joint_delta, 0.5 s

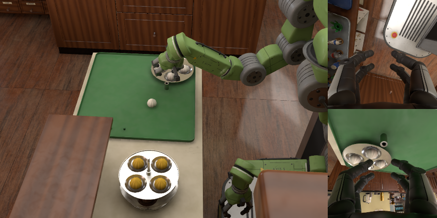R joints -17 -6 54 76 82 147 93, 529 -213 909, 24 -52 -82, 90 43 -1, 40, tips 19 -28 147, 18 28 147, -18 28 147, -18 -28 147. L joints -4 -36 6 104 26 -88 50, 213 187 560, 0 0 -100, -94 -34 0, 39, tips 18 27 147, 18 -27 147, -18 -27 147, -18 27 147. Torso joints 645. Base. Camera 397 997 1889, 8 -70 -71, -99 -12 1

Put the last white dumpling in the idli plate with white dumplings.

R397656435347493505614501t500500500i500500500m500500500r500500500 L500498502504502496501501t500500500i500499500m500499500r500500500 T498 B500500500
